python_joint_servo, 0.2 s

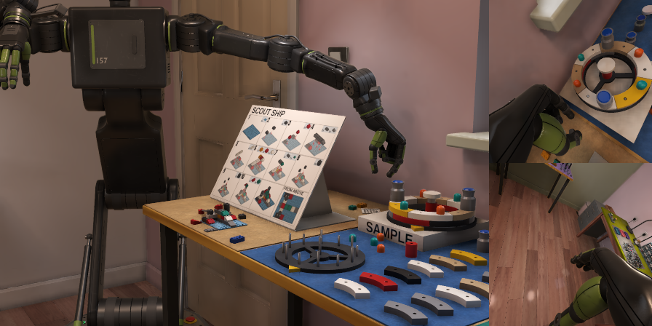R joints 75 43 -57 117 -125 99 -120, 493 -164 353, 0 0 -100, 100 0 0, 96, tips 15 -12 123, 21 106 124, 4 106 125, -13 107 122, -28 104 102. L joints 67 61 -78 31 73 -59 70, 477 707 130, 15 -24 -96, 1 -97 25, 11, tips 15 -28 124, 15 -66 126, 6 -43 74, -10 -40 66, -22 -40 59. Torso joints 473. Base. Camera 1983 328 416, -98 2 -17, 3 100 -1
right.servo_j([1.308, 0.757, -0.996, 2.039, -2.180, 1.721, -2.097])
right.gripper.move(0.096)
right.move_thumb(0.015, -0.012, 0.123)
right.move_index(0.021, 0.106, 0.124)
right.move_middle(0.004, 0.106, 0.125)
right.move_ring(-0.013, 0.107, 0.122)
right.move_little(-0.028, 0.104, 0.102)
left.servo_j([1.163, 1.060, -1.366, 0.536, 1.282, -1.028, 1.224])
left.gripper.move(0.011)
left.move_thumb(0.015, -0.028, 0.124)
left.move_index(0.015, -0.066, 0.126)
left.move_middle(0.006, -0.043, 0.074)
left.move_ring(-0.010, -0.040, 0.066)
left.move_little(-0.022, -0.040, 0.059)
torso.move(0.473)
base.move(0.000, 0.000, 0.000)

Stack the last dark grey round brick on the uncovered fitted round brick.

left.servo_j([0.998, 1.136, -1.338, 0.633, 1.325, -0.879, 1.230])
left.gripper.move(0.012)
left.move_middle(0.006, -0.043, 0.073)
left.move_ring(-0.010, -0.041, 0.065)
left.move_little(-0.021, -0.040, 0.059)
